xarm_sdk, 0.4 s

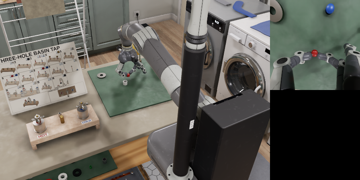R 788 -52 39, 0 0 -100, 14 -99 0, 14, tips 0 -21 158, 30 101 174, 0 16 160, -30 100 175. Base. Camera -552 558 1054, 71 -35 -61, -45 -89 -2
arm.set_servo_cartesian([787.7, -52.4, 38.8, 179.9, 0.0, 8.2])
arm.set_gripper_position(77)
arm.move_thumb(0.0, -20.9, 158.2)
arm.move_index(30.3, 100.7, 174.2)
arm.move_middle(0.0, 16.2, 160.2)
arm.move_ring(-30.3, 99.6, 174.7)
base.move(0.0, 0.0, 0.0)

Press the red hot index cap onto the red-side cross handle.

arm.set_servo_cartesian([758.0, 17.9, 83.5, 180.0, 0.0, 8.2])
arm.set_gripper_position(0)
arm.move_thumb(0.0, -9.6, 151.8)
arm.move_index(30.3, 99.6, 174.8)
arm.move_middle(0.0, -2.2, 149.3)
arm.move_ring(-30.3, 98.5, 175.2)
